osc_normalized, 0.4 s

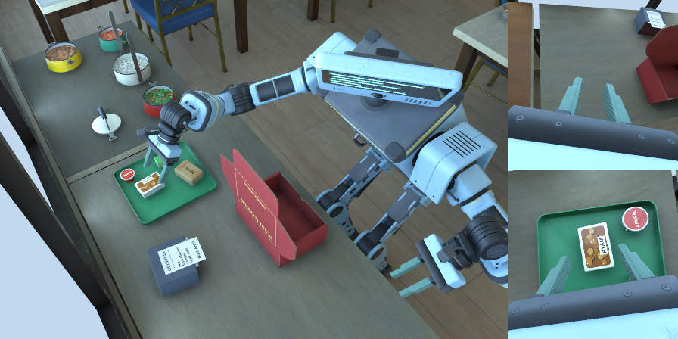R 737 -317 74, 54 6 -84, 12 -99 1, 76. L 437 418 225, 72 -26 -64, -33 -94 1, 35. Base. Camera 934 620 1175, -33 -54 -78, -84 54 -2

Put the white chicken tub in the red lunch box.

[0.123, -0.006, -0.212, -0.003, 0.003, -0.027, -0.25, 0.000, 0.000, 0.000, 0.000, 0.000, 0.000, 0.36, 0.000, 0.000, 0.000]
